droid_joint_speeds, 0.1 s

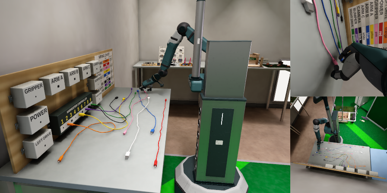R joints -73 45 116 -32 -44, 237 549 15, 50 22 -84, -29 95 7, 15, tips 18 26 106, 17 68 108, 7 44 74. Torso joints 635. Base. Camera -1382 338 491, 94 12 -31, 13 -99 -1

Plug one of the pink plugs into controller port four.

[0.01, 0.13, -0.06, -0.08, 0.00, 0.85, 0.000, 0.000, 0.000, 0.000, 0.000, 0.000, 0.000, 0.000, 0.000, 0.000, 0.000, 0.000, 0.00]
